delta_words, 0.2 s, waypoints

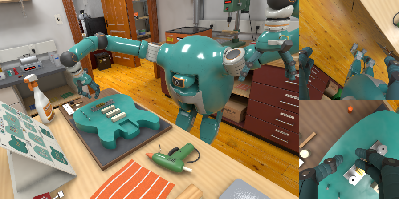R -353 420 874, 15 95 27, 99 -14 -5, 21, tips 0 -19 145, 12 19 146, -12 18 146. L 361 263 570, 0 100 0, -99 0 13, 126, tips 0 75 145, 12 -74 147, -12 -74 147. Base. Camera 1397, -5 48 88, 99 11 0

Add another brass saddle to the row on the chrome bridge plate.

R left 21 up 1 away 9 tipaway 3 ccw 19 close 8t500503500i500498500m500499500 L right 0 B500500500
